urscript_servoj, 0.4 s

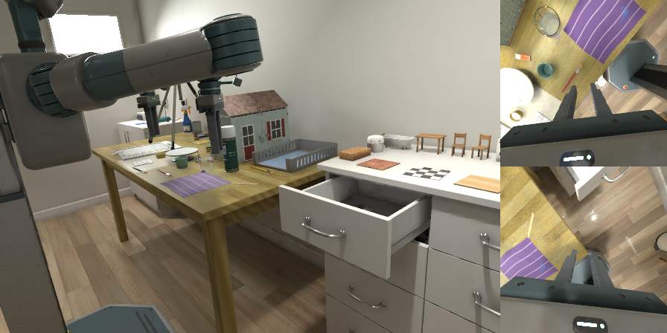R joints 101 57 -96 132 -83 89 -60, 450 -264 281, 0 0 -100, -70 -71 0, 35. L joints 98 58 -91 132 97 -91 29, 449 275 284, 0 0 -100, -71 -71 0, 34. Torso joints 666. Base. Camera -31 -1101 484, 56 78 -27, 79 -60 -9
servoj([1.7651, 0.9954, -1.6689, 2.3086, -1.4540, 1.5491, -1.0546]) # right
rq_move(186) # right
servoj([1.7125, 1.0186, -1.5908, 2.3062, 1.6894, -1.5957, 0.5011]) # left
rq_move(187) # left
set_torso([0.666])
set_base([0.000, 0.000, 0.0000])

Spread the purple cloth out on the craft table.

servoj([1.7642, 0.9997, -1.6688, 2.3087, -1.4543, 1.5479, -1.0587]) # right
servoj([1.7135, 1.0146, -1.5909, 2.3067, 1.6900, -1.5971, 0.5056]) # left
set_base([-0.007, 0.077, 0.0018])
